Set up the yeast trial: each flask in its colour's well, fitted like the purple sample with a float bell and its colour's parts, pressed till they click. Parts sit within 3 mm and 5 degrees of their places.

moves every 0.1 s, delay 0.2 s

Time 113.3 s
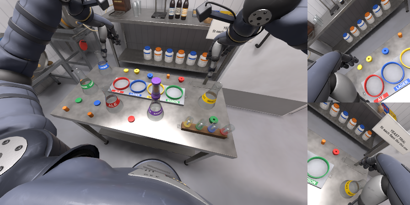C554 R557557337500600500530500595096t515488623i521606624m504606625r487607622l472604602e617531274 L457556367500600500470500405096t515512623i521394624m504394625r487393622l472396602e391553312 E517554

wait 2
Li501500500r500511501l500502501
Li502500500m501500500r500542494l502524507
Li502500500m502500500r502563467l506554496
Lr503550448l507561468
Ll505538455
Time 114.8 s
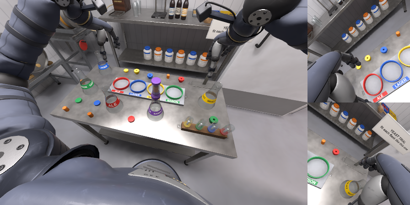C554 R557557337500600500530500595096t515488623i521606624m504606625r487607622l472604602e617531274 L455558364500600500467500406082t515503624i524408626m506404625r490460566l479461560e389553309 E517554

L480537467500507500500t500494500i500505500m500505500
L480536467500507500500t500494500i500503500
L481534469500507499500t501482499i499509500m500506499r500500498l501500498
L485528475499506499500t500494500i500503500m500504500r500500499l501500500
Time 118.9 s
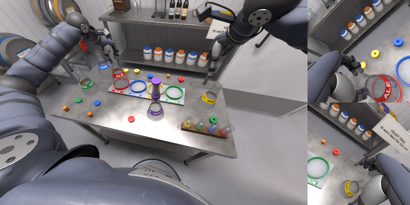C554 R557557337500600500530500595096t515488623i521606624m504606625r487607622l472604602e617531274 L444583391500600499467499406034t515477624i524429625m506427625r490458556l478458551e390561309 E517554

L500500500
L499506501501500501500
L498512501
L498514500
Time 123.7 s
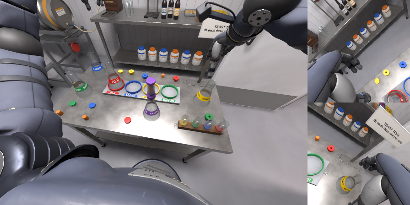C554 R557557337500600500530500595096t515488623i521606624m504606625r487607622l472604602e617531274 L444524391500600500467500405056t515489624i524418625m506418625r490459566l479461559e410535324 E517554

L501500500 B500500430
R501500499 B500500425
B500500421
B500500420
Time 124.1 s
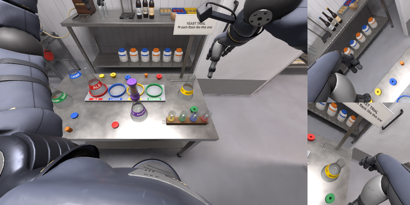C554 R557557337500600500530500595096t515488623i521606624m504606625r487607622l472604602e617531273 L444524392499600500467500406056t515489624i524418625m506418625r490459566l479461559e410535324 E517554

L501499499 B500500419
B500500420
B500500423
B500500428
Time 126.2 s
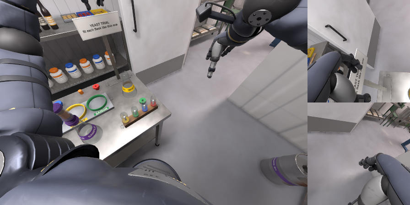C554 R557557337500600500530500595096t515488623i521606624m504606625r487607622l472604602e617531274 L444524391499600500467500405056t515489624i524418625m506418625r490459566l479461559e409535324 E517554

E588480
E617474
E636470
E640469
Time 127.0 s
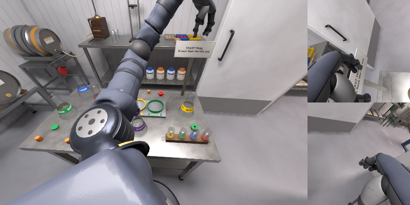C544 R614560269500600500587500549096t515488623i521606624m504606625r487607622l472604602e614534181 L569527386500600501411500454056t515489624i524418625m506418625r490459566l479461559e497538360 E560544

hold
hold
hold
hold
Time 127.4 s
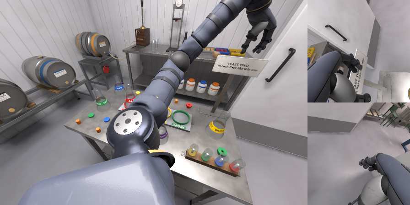C541 R620562241500600500596500527096t515488623i521606624m504606625r487607622l472604602e600535156 L603528365500600501403500476056t515489624i524418625m506418625r490459566l479461559e528539357 E574541

hold
L498500500
L491503502t500502500i500497500m500498500
L481508505499500500500
L469514510m500498500
L459518513
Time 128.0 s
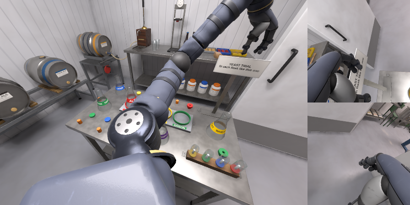C541 R620562240500600500597500526096t515488623i521606624m504606625r487607622l472604602e599535155 L604528364500600501403500477056t515489624i524418625m506418625r490459566l479461559e528540358 E575541

L453520514
L451520515
L451519516500498500500
L450519517500496500500
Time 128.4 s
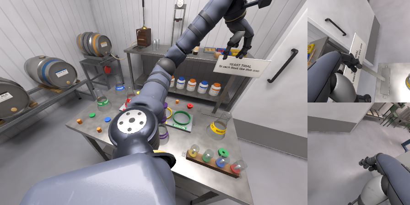C541 R620562240500600500597500526096t515488623i521606624m504606625r487607622l472604602e599535155 L590534368500600500403500477060t515491624i524416625m507416625r490459566l479461559e513548364 E575541

L450519517499493500500
L450518518499491500500
L450516519500489500500
L450515520500488501500e435489483
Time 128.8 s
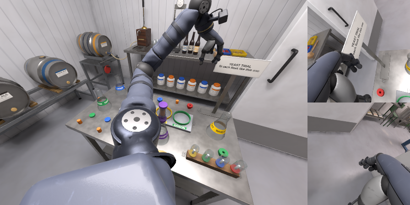C541 R620562240500600500597500526096t515488623i521606624m504606625r487607622l472604602e599535155 L566544377501600500404501471060t515491624i524416625m507416625r490459566l479461559e487552367 E575541

L450514520500487501500e442490479
L450513522500486500500e447494476
L450512523500485500500
L450512524500484500500
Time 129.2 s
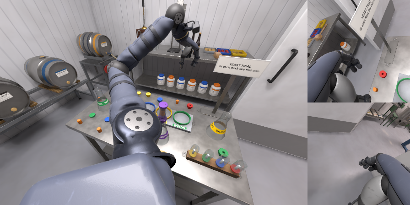C541 R620562240500600500597500526096t515488623i521606624m504606625r487607622l472604602e599535155 L545551385500600500411500455060t515491624i524416625m507416625r490459566l479461559e460548361 E575541

L451511524500484500500
L451510524500484500500
L451509525500483500500
L451509526500482501500
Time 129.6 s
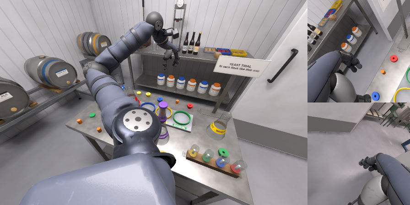C541 R620562240500600500597500526096t515488623i521606624m504606625r487607622l472604602e599535155 L524556395500600500424500436060t515491624i524416625m507416625r490459566l479461559e442546350 E575541

L452509526500482501500
L452509526500482500500e486501485
L452509526500481500500e488503487
L452510527500481500500
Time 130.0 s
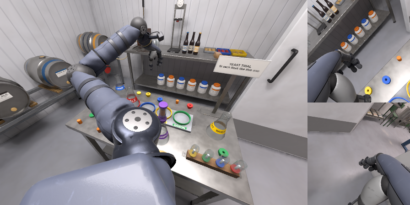C541 R620562240500600500597500526096t515488623i521606624m504606625r487607622l472604602e599535155 L503560406500600500443500418060t515491624i524416625m507416625r490459566l479461559e433545341 E575541

L453510527501481501500
L453511527501481501500
L454512526500481501500
L454513526500481500500
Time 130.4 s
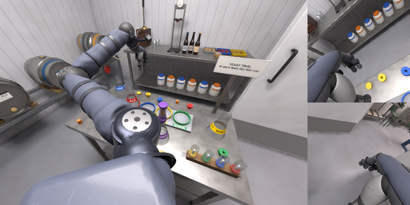C541 R620562240500600500597500526096t515488623i521606624m504606625r487607622l472604602e599535155 L483564418501600500467500405060t515491624i524416625m507416625r490459566l479461559e429546337 E575541

L454515527500481500500
L454517527501481501500
L455518526501481501500
L456519525500481501500
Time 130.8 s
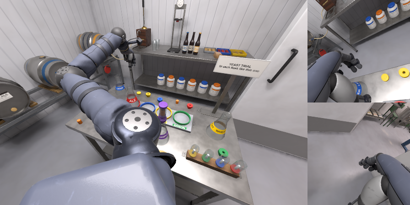C541 R620562240500600500597500526096t515488623i521606624m504606625r487607622l472604602e599535155 L463570430501600499495499400060t515491624i524416625m507416625r490459566l479461560e428545336 E575541

L456521525500481500500
L458523525501483500500
L460524524501487501500
L464523521500491501500
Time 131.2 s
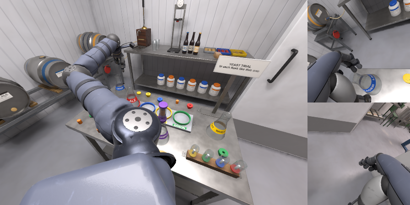C541 R620562240500600500597500526096t515488623i521606624m504606625r487607622l472604602e599535155 L444578441501600499523499403060t515491624i524416625m507416625r490459566l479461560e432546340 E575541

L473519516
L483514511
L492507505501500500500
hold
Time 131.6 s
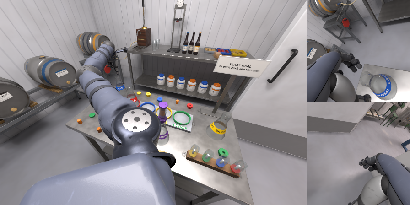C541 R620562240500600500597500526096t515488623i521606624m504606625r487607622l472604602e599535155 L428588449500600499537499407060t515491624i524416625m507416625r490459566l479461560e439549347 E575541

hold
hold
L501504502500500501500
L501508504
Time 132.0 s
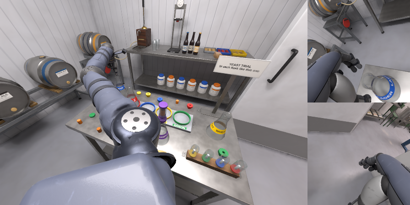C541 R620562240500600500597500526096t515488623i521606624m504606625r487607622l472604602e599535155 L426590451501600500537500407060t515491624i524416625m507416625r490459566l479461560e440550349 E575541

L501514504
L500518503t500498500i500501500
L500520501t500493500i499503500m500503500r500500499
L500519500t500496500i500504500
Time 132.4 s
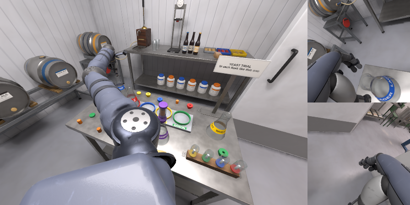C541 R620562240500600500597500526096t515488623i521606624m504606625r487607622l472604602e599535155 L426592452500600500537500407060t515491624i524416625m507416625r490459566l479461560e441552350 E575541

L500515500t500489500i500511500m500511500
L500510500t500489500i500512500m500512500
L500505500t500490500i500512500m500512500
Lt500498500i500501500m499500500
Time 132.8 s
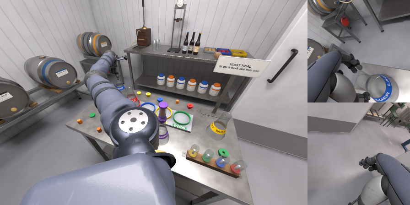C541 R620562240500600500597500526096t515488623i521606624m504606625r487607622l472604602e599535155 L426601452500600500537500407049t515484624i524421625m507420625r490459566l479461559e441555350 E575541

Lt500494499i499501500m500502499r500500499l500500499
Lt501484496i499505498m500506497r500500497l500500497
Lt502480495i499509498m500510497l501500497
Li499509498r500500497
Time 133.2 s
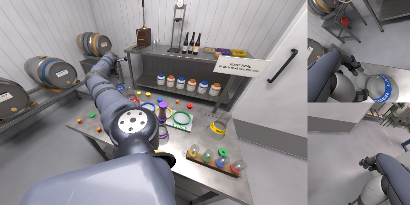C541 R620562240500600500597500526096t515488623i521606624m504606625r487607622l472604602e599535155 L426602453500600500537500407035t515478624i524428625m506427625r490459565l479461558e441556350 E575541

L500499499t501479495i499512498m499513497r500500497l501499497
L501491499
L504481498t501479494r500500497l500500498
L515473493m500511496r500499497l500500498
L528470486
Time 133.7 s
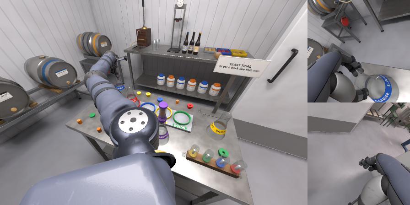C541 R620562240500600500597500526096t515488623i521606624m504606625r487607622l472604602e599535155 L427600452500600500537500407034t515478624i524430625m506428625r490460561l479460554e441555349 E575541

L539471480
L546474478500499500500r500499498l500499499
L549476478
L550477479
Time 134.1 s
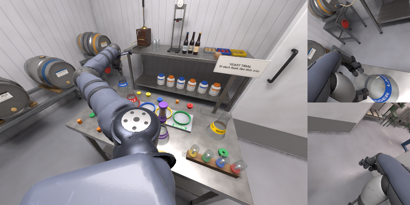C541 R620562240500600500597500526096t515488623i521606624m504606625r487607622l472604602e599535155 L439589446499600500537501407034t515477624i524430625m506428625r490459558l479460553e436550345 E575541

L549477479500499499500r500499499l500499499
L550476480
L550475479499499500500
L549476478499499500500
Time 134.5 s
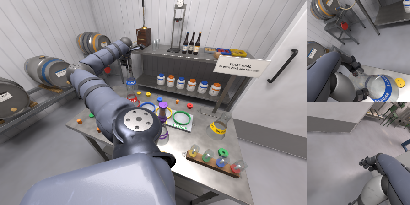C541 R620562240500600500597500526096t515488623i521606624m504606625r487607622l472604602e599535155 L460579437500600501539501408033t515477624i524430625m506428625r490458556l478459551e433545342 E575541

L546480472
L543485466500499499500
L535495458
L526505452499499500500e492503493
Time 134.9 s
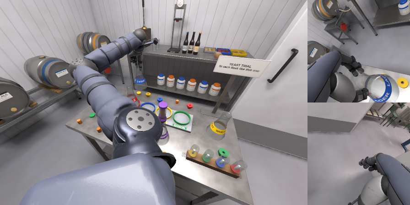C541 R620562240500600500597500526096t515488623i521606624m504606625r487607622l472604602e599535155 L480570426499600501540501408033t515477624i524430625m506428625r490457556l478459551e437541344 E575541

L517516449499499500500
L511524450499499500500
L506530454499499499500
L503533462499499499500
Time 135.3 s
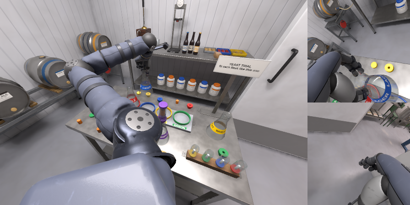C541 R620562240500600500597500526096t515488623i521606624m504606625r487607622l472604602e599535155 L490574406499600501541502409033t515477624i524430625m506428625r490457556l478459551e434541342 E575541

L501530475
L500523487
L500513495
L500504499
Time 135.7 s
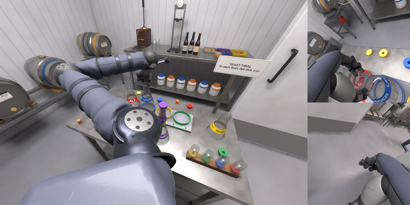C541 R620562240500600500597500526096t515488623i521606624m504606625r487607622l472604602e599535155 L492585393500600501543501410033t515477624i524430625m506428625r490457556l478459551e429542336 E575541

hold
hold
L500504500
L499509500499500500500
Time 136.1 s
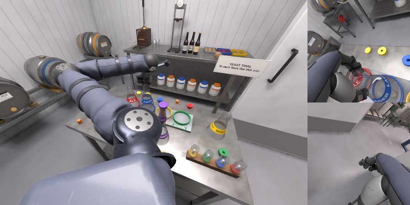C541 R620562240500600500597500526096t515488623i521606624m504606625r487607622l472604602e599535155 L492589391500600500543500409033t515477624i524430625m506428625r490457556l478459551e428543335 E575541

L499512500
L499512500e499504500
L500510499e500505501
L501509499
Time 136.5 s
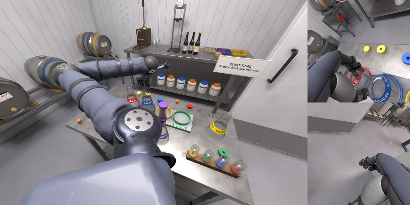C541 R620562240500600500597500526096t515488623i521606624m504606625r487607622l472604602e599535155 L491593392500600499543499409033t515477624i524430625m506428625r490457556l478459551e428543335 E575541

L501508499
L501507499t500483496i499508498m500508498
Lt500494499i500503499m500503499
Lt500501500i500499500m500499500
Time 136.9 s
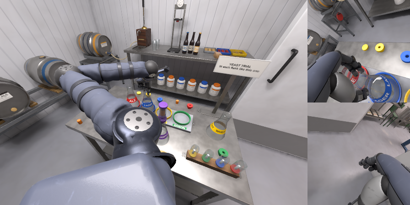C541 R620562240500600500597500526096t515488623i521606624m504606625r487607622l472604602e599535155 L492597391500600499542500409034t515477624i524430625m506428625r490457556l478459551e428544336 E575541

Lt500502500i500498500m500498500
Lt500503500i500497500m500497500
L500501500t500504500i500496500m500496500
Lt500504500i500495500r500501502l500500503
Lr500502506l500501503
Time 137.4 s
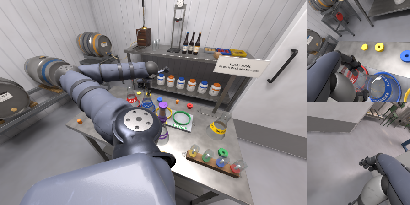C541 R620562240500600500597500526096t515488623i521606624m504606625r487607622l472604602e599535155 L492598391500600499543499409040t515481624i524427625m506425625r490457556l478459551e428544336 E575541

Lt500501500r500502506l501502506
Lr500501502l500501503
Lr500500502l500500503
Li499500500r500500502l500500502
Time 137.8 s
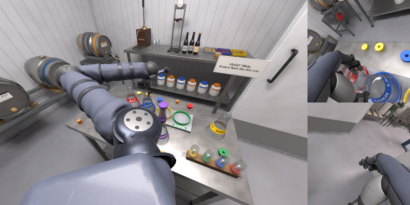C541 R620562240500600500597500526096t515488623i521606624m504606625r487607622l472604602e599535155 L492598391500600499543500409046t515484624i524422625m506423625r490459562l478460556e428544336 E575541

hold
Lr500500502
R500496500e500496500 L500496500r500500502l501500501e500496499
R500489500e500490500 L500489500e500489499
R500482500e500483500 L499482500e500484499
R500476499e500479501 L499476499r500500501l500501501e499481499
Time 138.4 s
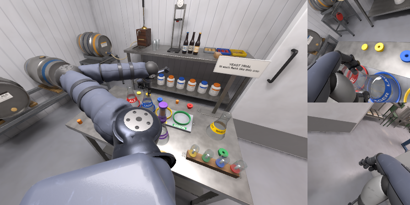C541 R620562240500600500597500526096t515488623i521606624m504606625r487607622l472604602e599535155 L492598391500600499542500409047t515484624i523422625m506423625r490460565l478460558e428544336 E575541

R500475499e500478501 L500475499e500479500
R500478500e500479500 L500478500e500479500
R500481500e500480500 L500481500e500480500
R500481500e500480500 L500481500e500480500
